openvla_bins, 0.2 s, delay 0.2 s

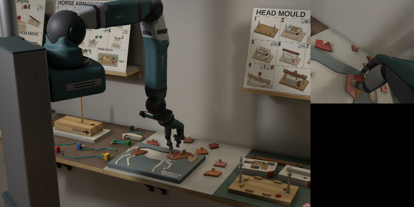R 77 169 1914, 1 94 34, 73 -24 64, 11, tips 15 29 124, 15 65 126, 7 44 74. Camera 820, -2 -95 -31

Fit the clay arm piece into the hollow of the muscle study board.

159 122 145 127 131 129 27 128 128 128 128 128 128 128 128 128
